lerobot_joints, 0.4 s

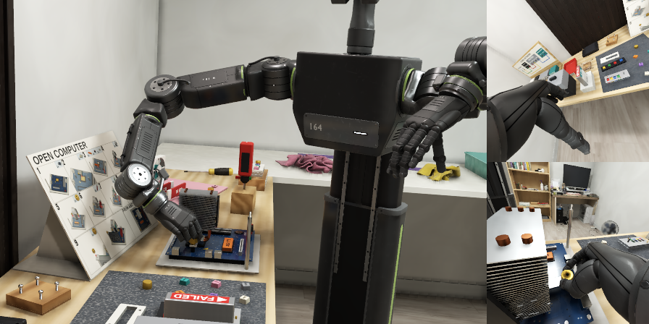R joints 71 59 -111 86 136 -67 -71, 343 -257 61, -57 5 -82, 8 100 1, 5, tips 10 28 102, 15 52 105, 5 38 53, -8 36 47, -18 35 43. L joints 131 74 -123 112 99 -56 6, 492 294 352, 0 0 -100, -87 50 0, 81, tips 13 10 103, 18 -89 104, 3 -90 105, -11 -90 102, -24 -88 86. Torso joints 747. Base. Camera 1341 517 513, -82 -53 -20, -55 83 6
{"right_j1.pos": 71.0, "right_j2.pos": 59.4, "right_j3.pos": -110.8, "right_j4.pos": 86.4, "right_j5.pos": 136.3, "right_j6.pos": -66.8, "right_j7.pos": -71.3, "right_grip.pos": 6, "right_thumb_x.pos": 10.1, "right_thumb_y.pos": 27.8, "right_thumb_z.pos": 102.4, "right_index_x.pos": 14.7, "right_index_y.pos": 52.3, "right_index_z.pos": 105.0, "right_middle_x.pos": 5.3, "right_middle_y.pos": 37.7, "right_middle_z.pos": 52.9, "right_ring_x.pos": -8.1, "right_ring_y.pos": 35.7, "right_ring_z.pos": 47.1, "right_little_x.pos": -18.2, "right_little_y.pos": 34.9, "right_little_z.pos": 42.8, "left_j1.pos": 131.4, "left_j2.pos": 74.1, "left_j3.pos": -122.8, "left_j4.pos": 112.3, "left_j5.pos": 98.7, "left_j6.pos": -55.9, "left_j7.pos": 6.3, "left_grip.pos": 100, "left_thumb_x.pos": 12.7, "left_thumb_y.pos": 10.4, "left_thumb_z.pos": 103.3, "left_index_x.pos": 17.7, "left_index_y.pos": -89.1, "left_index_z.pos": 104.2, "left_middle_x.pos": 3.3, "left_middle_y.pos": -89.6, "left_middle_z.pos": 105.2, "left_ring_x.pos": -10.5, "left_ring_y.pos": -90.1, "left_ring_z.pos": 102.1, "left_little_x.pos": -23.7, "left_little_y.pos": -87.9, "left_little_z.pos": 85.7, "t1.pos": 747.3, "forward.pos": 0.0, "left.pos": 0.0, "turn_left.pos": 0.0}

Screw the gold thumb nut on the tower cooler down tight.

{"right_j1.pos": 71.0, "right_j2.pos": 60.5, "right_j3.pos": -110.9, "right_j4.pos": 86.6, "right_j5.pos": 137.7, "right_j6.pos": -64.3, "right_j7.pos": -70.3, "right_grip.pos": 0, "right_thumb_x.pos": 19.1, "right_thumb_y.pos": 61.8, "right_thumb_z.pos": 82.5, "right_index_x.pos": 21.5, "right_index_y.pos": 14.2, "right_index_z.pos": 78.5, "right_middle_x.pos": 5.3, "right_middle_y.pos": 37.7, "right_middle_z.pos": 53.1, "right_ring_x.pos": -8.2, "right_ring_y.pos": 35.9, "right_ring_z.pos": 46.9, "right_little_x.pos": -17.7, "right_little_y.pos": 34.2, "right_little_z.pos": 43.4, "left_j1.pos": 131.3, "left_j2.pos": 73.8, "left_j3.pos": -122.8, "left_j4.pos": 112.0, "left_j5.pos": 98.8, "left_j6.pos": -55.7, "left_j7.pos": 6.3, "left_grip.pos": 100, "left_thumb_x.pos": 12.7, "left_thumb_y.pos": 10.4, "left_thumb_z.pos": 103.3, "left_index_x.pos": 17.7, "left_index_y.pos": -89.1, "left_index_z.pos": 104.2, "left_middle_x.pos": 3.3, "left_middle_y.pos": -89.6, "left_middle_z.pos": 105.2, "left_ring_x.pos": -10.5, "left_ring_y.pos": -90.1, "left_ring_z.pos": 102.1, "left_little_x.pos": -23.7, "left_little_y.pos": -87.9, "left_little_z.pos": 85.7, "t1.pos": 747.1, "forward.pos": 0.0, "left.pos": -0.1, "turn_left.pos": 0.0}
